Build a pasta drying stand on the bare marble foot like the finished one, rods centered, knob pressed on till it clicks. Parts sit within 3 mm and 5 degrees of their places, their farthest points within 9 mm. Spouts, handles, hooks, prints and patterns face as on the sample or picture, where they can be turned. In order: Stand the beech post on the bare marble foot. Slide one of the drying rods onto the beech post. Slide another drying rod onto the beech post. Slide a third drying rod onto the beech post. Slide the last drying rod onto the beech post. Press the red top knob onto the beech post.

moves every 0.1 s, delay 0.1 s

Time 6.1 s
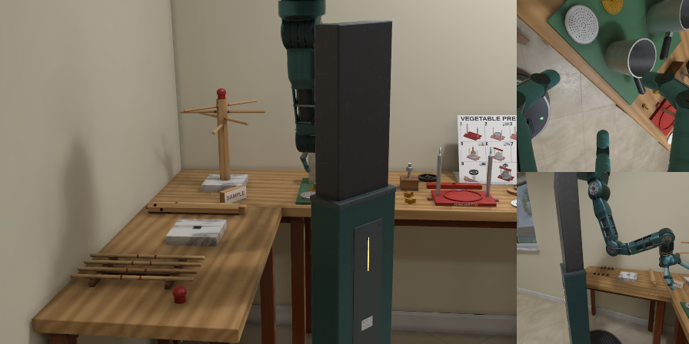C515 R554642817529585543591461516102t500437653i550529653m450529653e536602733

R470497502505474485500t500508500i496498500m504498500
R470497502504474486500t500508500i497498500m503498500
R471497502504474486500t500499500i494497500m506497500
R472497502504474486500t500509499i482490497m518490497
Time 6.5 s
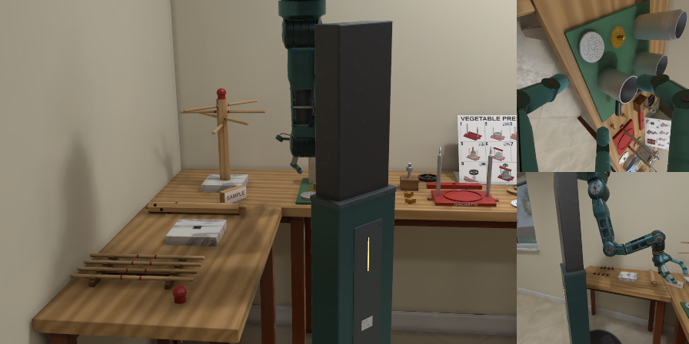C515 R542640818526575560569442543089t500445653i545526653m455526653e532603727

R472496502503473485500t500501500i500500499m500500499
R472496502503473485500t500503500i501500500m499500500
R471496501503473486500t500499500i509505501m491505501
R472496501502474486500
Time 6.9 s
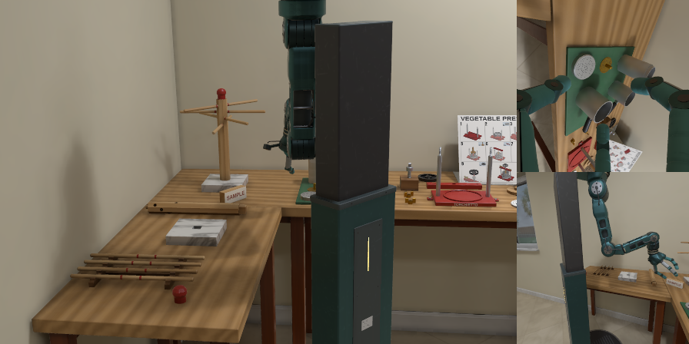C515 R529639818515567573533427560082t500448653i542524652m458524652e530604723

R472495502502474485500i503502500m497502500
R472495502502474485500
R472494502502473486500
R472494501502473486500
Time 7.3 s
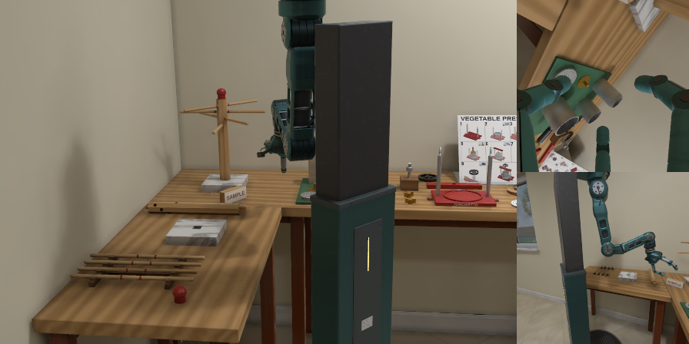C515 R517636819499563578492422562087t500448653i545526652m455526652e528604723

R472494501501474485500
R471494501501474485500
R471494502501474485500
R471494502501474484500
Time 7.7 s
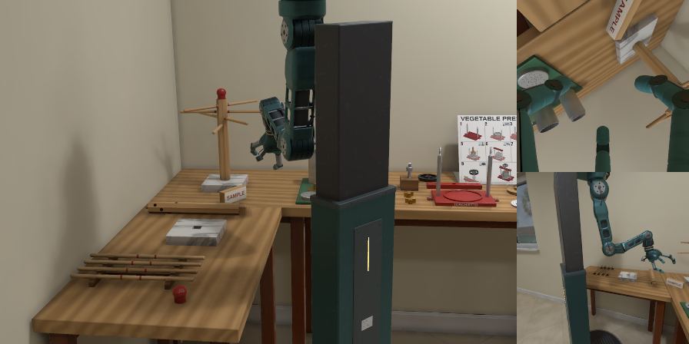C515 R504634819483563576453427550087t500448653i545526652m455526652e526604724

R471493502500474484500
R471493502499474484500
R471492502499474484500
R471492501499474484500
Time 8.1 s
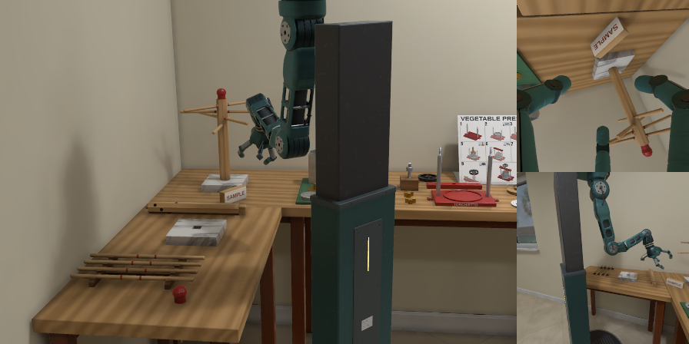C515 R492631819471568567422442525087t500448653i545526652m455526652e522602729

R470492501499474484500
R470492501499475484500
R470492501499475483500
R470492501499475483500
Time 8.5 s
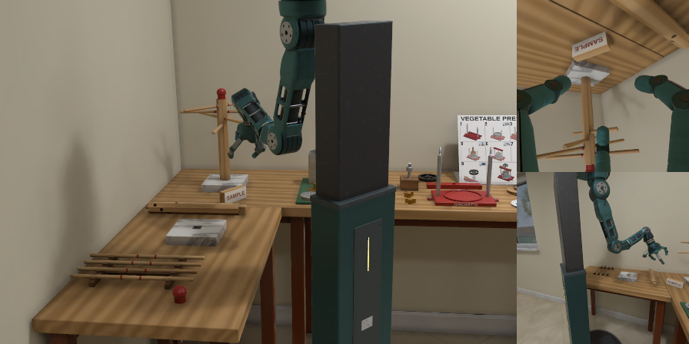C515 R479628819466577554407464493087t500448653i545526652m455526652e515600734

R470492501498475483500
R469491501498475483500
R469491501498475483500
R469491500498475483500
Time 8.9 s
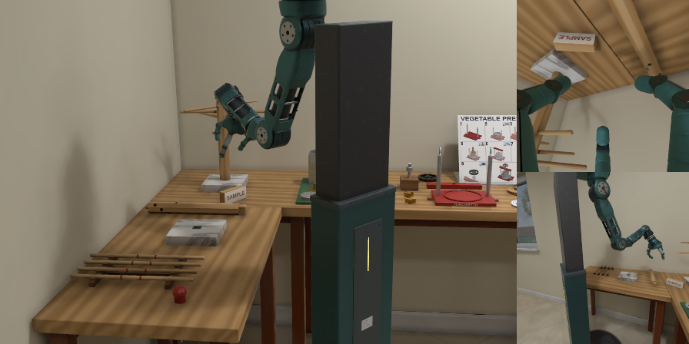C515 R466624819469586540410487459087t500448653i545526652m455526652e506596740

R470491500499475483500
R470491499499476482500
R470491499498476482500
R469491500498475482500
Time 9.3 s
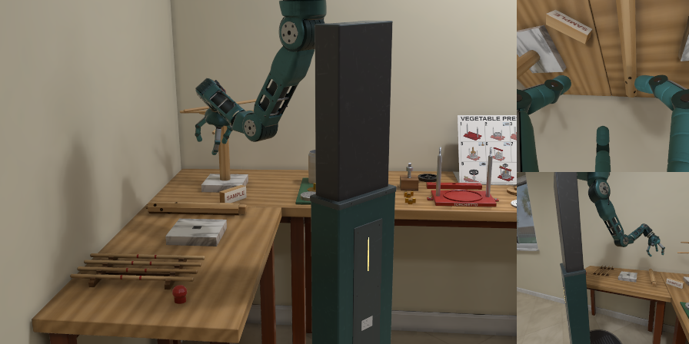C515 R453621818481594529430508429087t500448653i545526652m455526652e496590745

R470491500499475483500
R470491499499476483500
R471491498499477483500
R474491498499479485500
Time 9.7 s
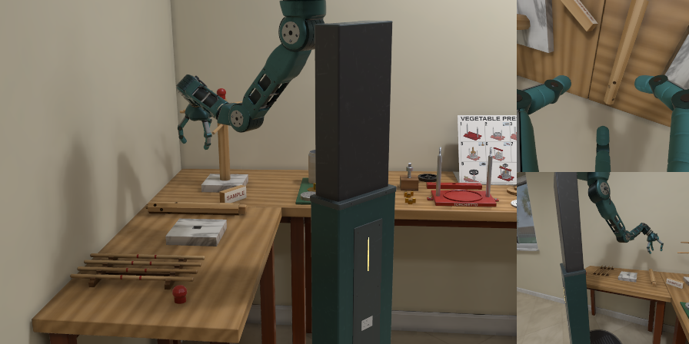C515 R439617817499597524468522408087t500448653i545526652m455526652e486583747

R480494499500484489500
R487496500500489493500
R494498500500494496500
hold
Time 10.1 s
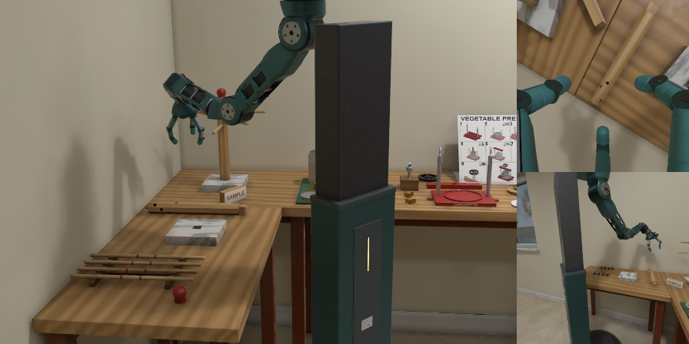C515 R435615816505597524483524404087t500448653i545526652m455526652e481579748

hold
hold
R500501500
R500505500e500505500
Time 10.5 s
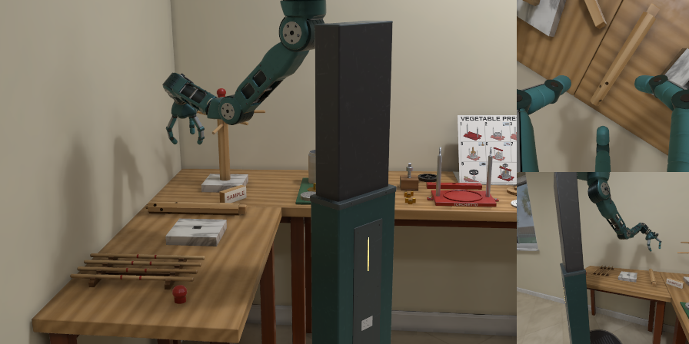C515 R435615816505597524483524404087t500448653i545526652m455526652e481579748

R500510500e500510500
R500515500e500515500
R500519500e500519500
R500523500e500522500
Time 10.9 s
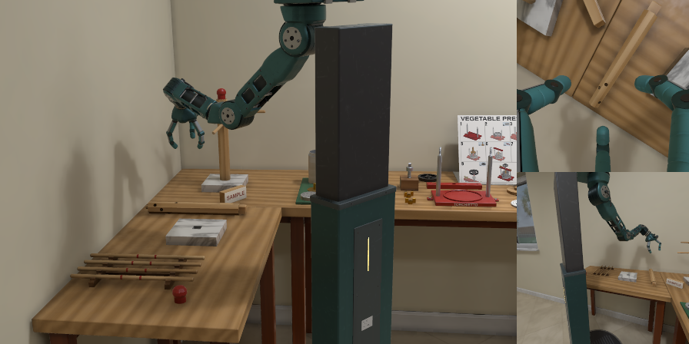C515 R435623816505597524483524404087t500448653i545526652m455526652e481585747

R500527500e501523500
R500525500e501522500
R500521500e500521500
R500520500e500521500
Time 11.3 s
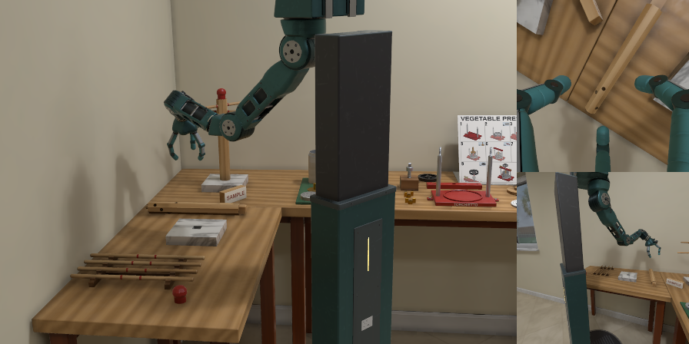C515 R435632816505597524483524404087t500448653i545526652m455526652e481594747

R500521500e500521500
R500522500e500521500
R500520500e500521500
R500521500e500521500
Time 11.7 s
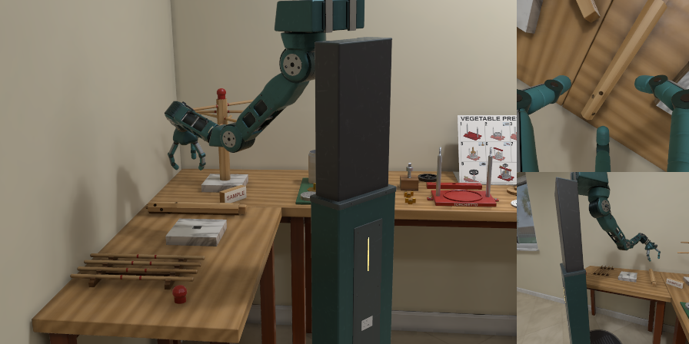C515 R435642816505597524483524405087t500448653i545526652m455526652e481603747

R500520500e500521500
R501521500e500521500
R500520500e500521500
R500520500e500521500
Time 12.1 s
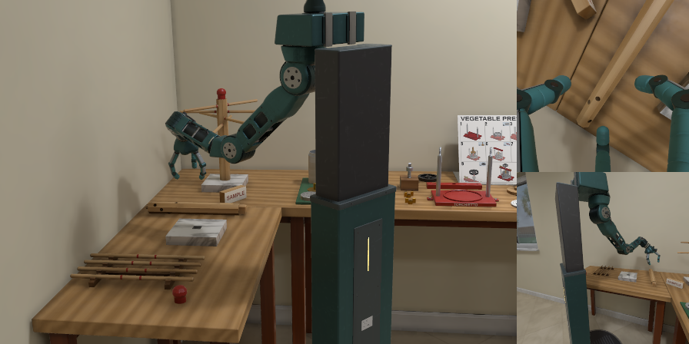C515 R435650816505597524483524404087t500448653i545526652m455526652e481612747

R500520500e500521500
R500521500e500521500
R500522500e500521500
R500520500e500521500
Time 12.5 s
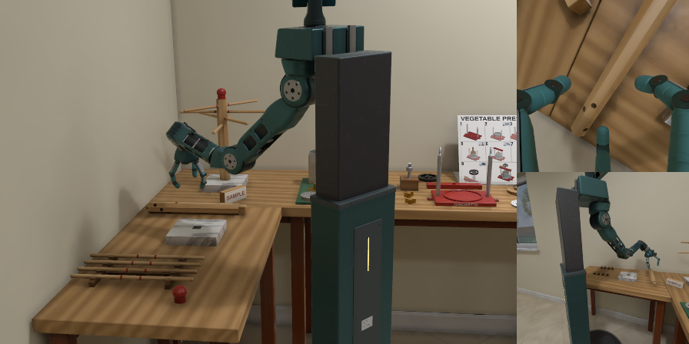C515 R435659816505597524483524404087t500448653i545526652m455526652e481621747

R500520500e500521500
R500520500e500521500
R500521500e500521500
R500519500e500521500
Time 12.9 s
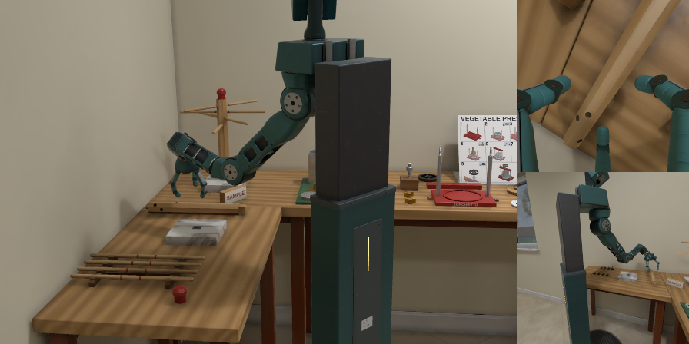C515 R435668816505597524483524404087t500448653i545526652m455526652e481630747

R500515500e499520501
R500509500e499513501
hold
hold
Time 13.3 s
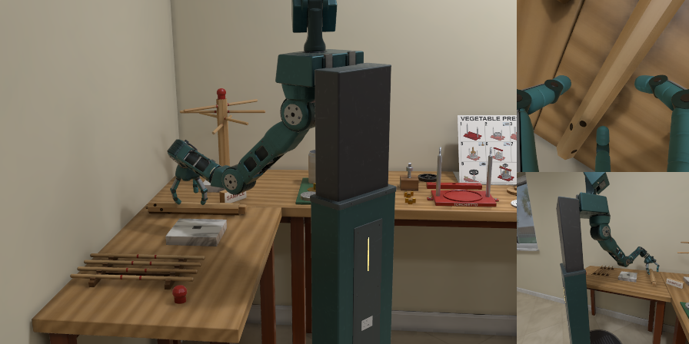C515 R435672816505597524483524404087t500448653i545526652m455526652e481636748

hold
hold
R501509500
R502516501
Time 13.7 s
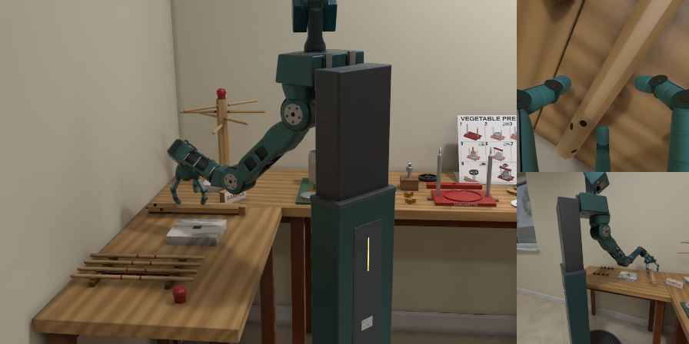C515 R435674816505597524483524404087t500448653i545526652m455526652e481636747

R503522503
R503523505
R502520504
R501514504500500501500
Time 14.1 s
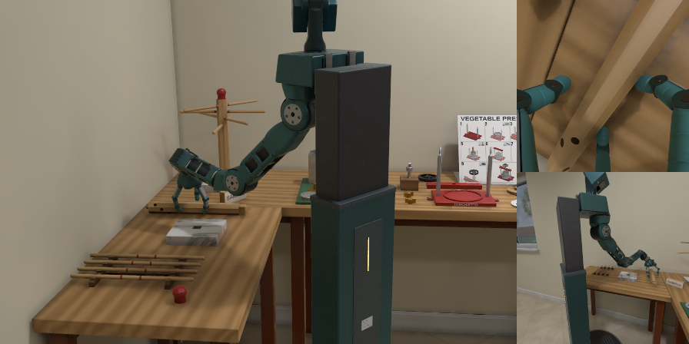C515 R436682818505597524483524404088t500448653i545526652m455526652e482637747

R500508503
hold
hold
Rt500503500i497499500m503498500
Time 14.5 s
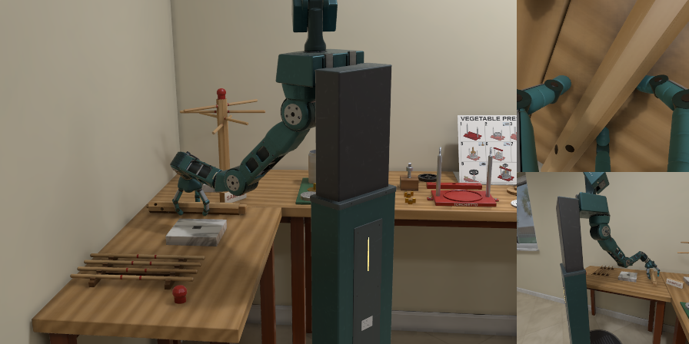C515 R436684818504597523483524404088t500448653i545526652m455526652e482637748

Rt500508500i493496500m507496500
Rt500512500i489494500m510494500
Rt500512500i490494500m510494500
Rt500512500i502501500m510494500
Rt500511500m510494500
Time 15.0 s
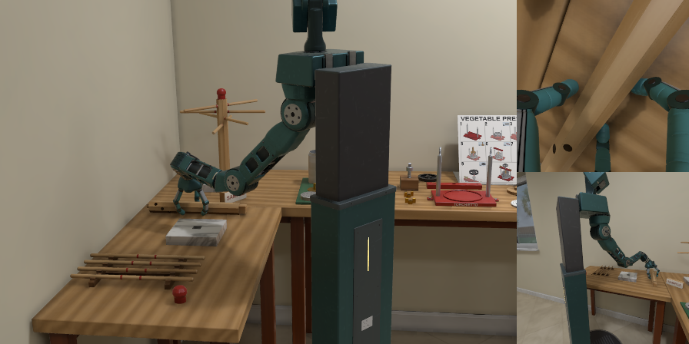C515 R436684818504597523483524404066t500462653i537521652m463521652e483637748

Rt500501499i501501500m507496500
Rt500510496i484491497m513493496
Rt500521491i470482490m525486489
Rt500531487i465480484m533481482
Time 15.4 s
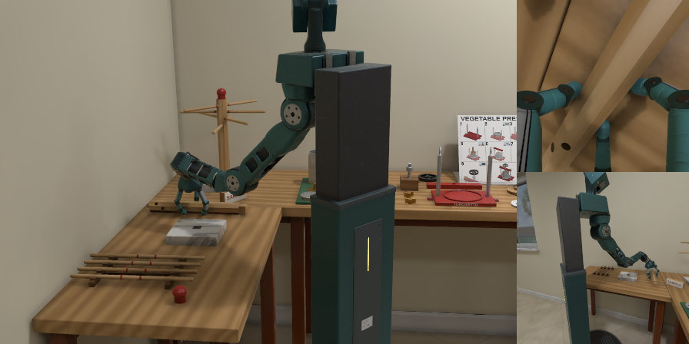C515 R436684818504597523483524404054t500463652i530517651m471517651e483637748

R500498500i474484488m528484486
R500492500t500532487i477487488m524486487
R500485500t500526489i486492493m513492493
R500479500t500526489
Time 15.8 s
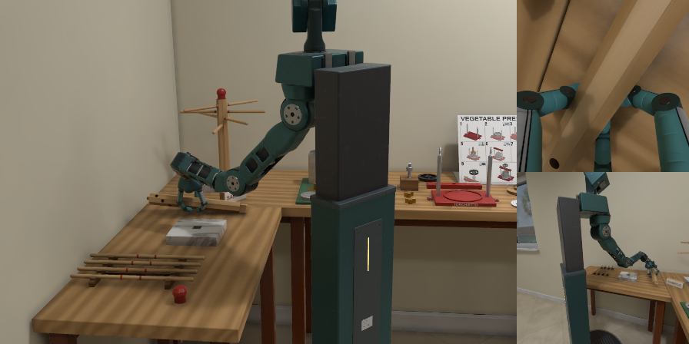C515 R436683819504597523483524404030t500467651i517510646m485509645e483637748

R500474500
R500474500
R500477499
R500483499
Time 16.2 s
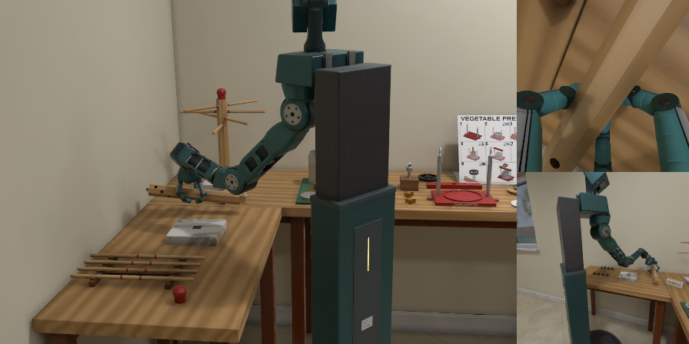C515 R436673819504597524483524404030t500467651i516510646m485509646e481635749

R500488500
R500493500
hold
hold
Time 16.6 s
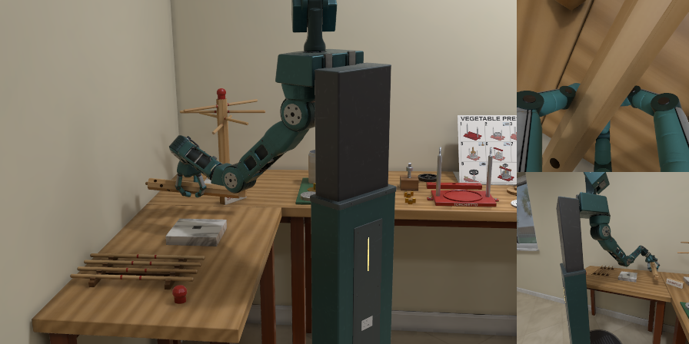C515 R436669819504597523483524404030t500467651i516510646m485509646e481635749

hold
R500502499498500498500
R500507499495500497500
R501514500492500496500
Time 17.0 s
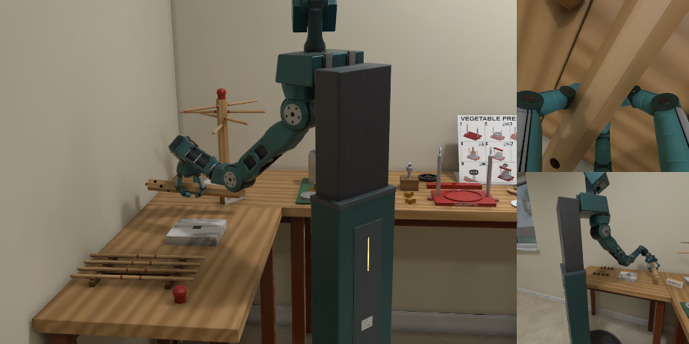C515 R436671818506598520484521404030t500467651i516509646m485509646e480633750

R501521500491500496500
R501524500493500497500
R500524499
R500520499
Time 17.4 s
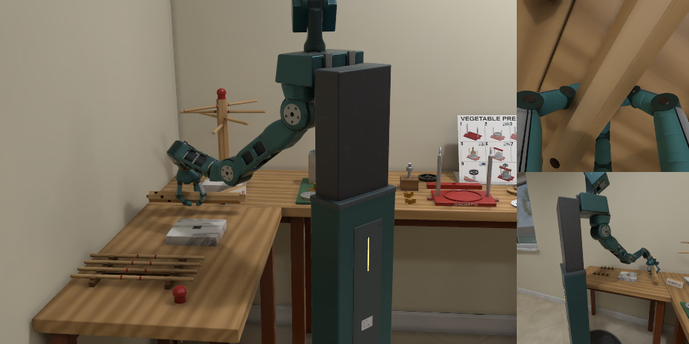C515 R436681818511599511484512402030t500467651i516509646m485509646e478630753

R500516499500500500500
R500511499
R500508500
hold
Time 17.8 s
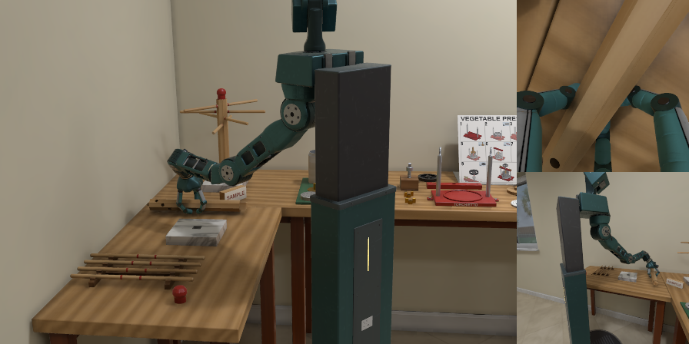C515 R436687818510599510484512402030t500467651i516509646m485509646e478630753

hold
hold
hold
R500500499500499501500t500525490i488493493m512493494
R500499498t500516494i497498498m503498499
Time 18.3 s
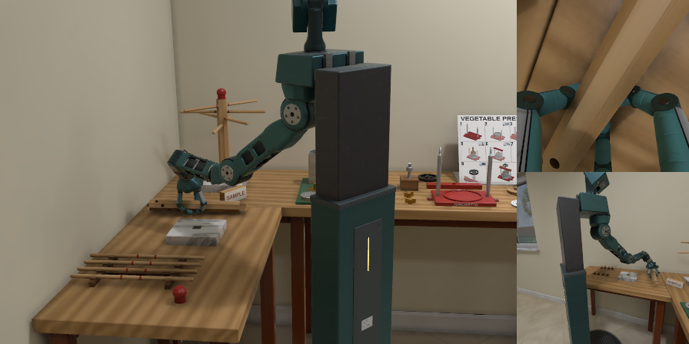C515 R436687818510599510484512402030t500467651i516509646m485509646e479630753

R500497498500499502500t500497500i514508505m485509506
R499496498501500502500t500483501i527515506m472516507
R499496498501500502500t500481501i528516505m469518506
R499498498500500502500t500483500i522513501m471517502
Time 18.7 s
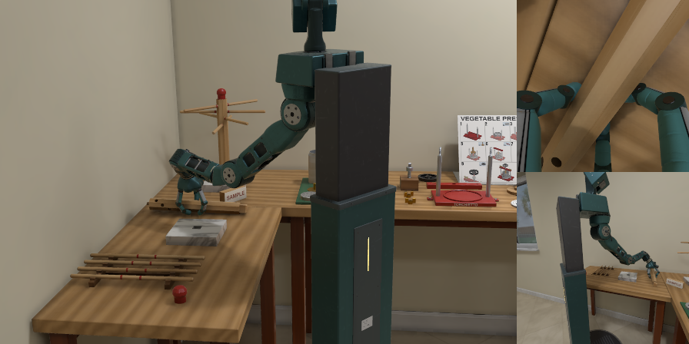C515 R436685818507599511485512402061t500456652i534520652m472516650e480632752

R499499498500499502500t500494500i508505500m477513500
R499499499500499502500t500500501i501500500m483510499
R499498499501500502500t500502500
R500497499t500502500i498499500m503498501
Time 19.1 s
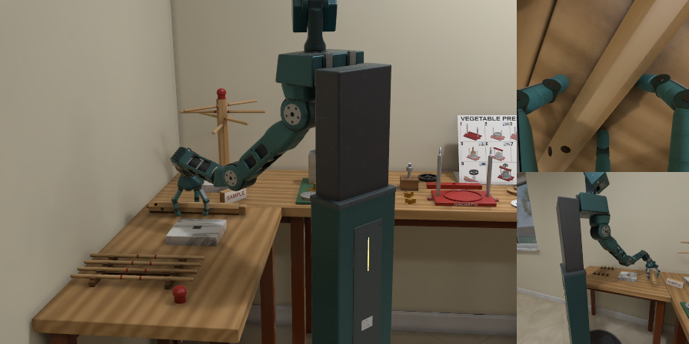C515 R435684817503599512485512402097t500447653i546527653m444532651e482634751

R500497499500500501500m509495501
Rm510494501
hold
hold
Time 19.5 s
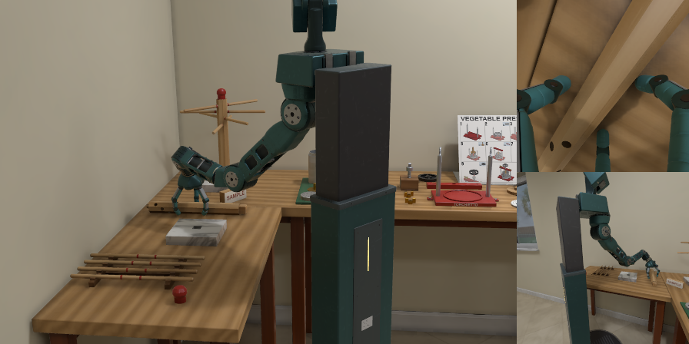C515 R435683817502599512485512402089t500448652i545526652m453527652e482635751

R499500499
R497500498500501500500
R496500498
R496499498500502500500
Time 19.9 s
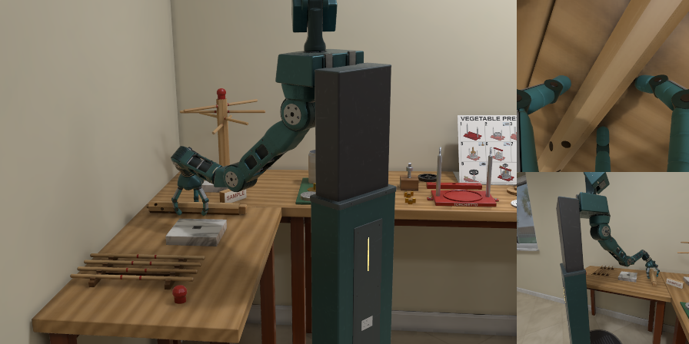C515 R434683816502599512484512402088t500448652i545526652m454526652e481634751

hold
R498499499
hold
hold
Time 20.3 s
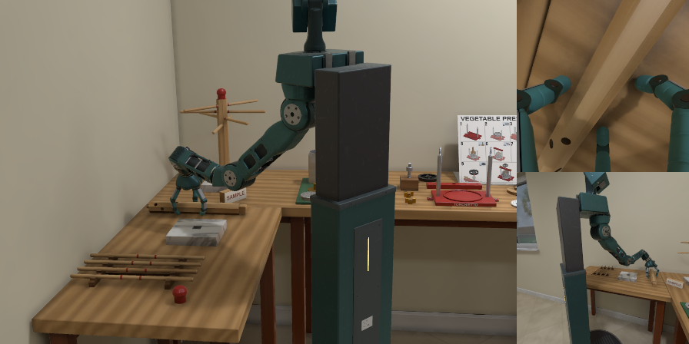C515 R433683815502599512483512402088t500448652i545526652m454526652e480633751

hold
Rt500505500i495497500m505497500
Rt500511500i490494500m510494500
Rt500512500i490494500m510494500
Rt500512500i490494500m510494500
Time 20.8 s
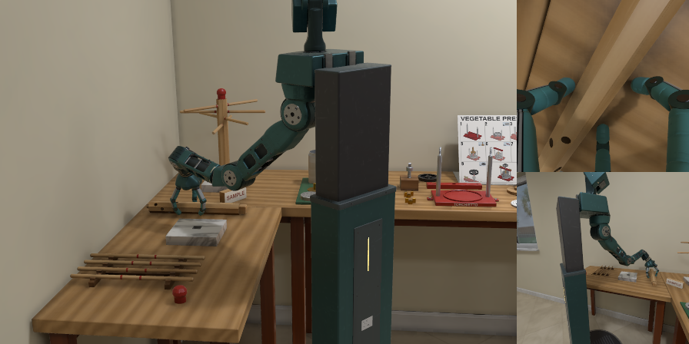C515 R433683816502599512483512402070t500457653i537522653m462522653e480633751

Rt500498500i489494500m510494500
Rt500501500i496498500m504498500
Rt500510498i491495497m509495497
Rt500523494i480489491m520488491
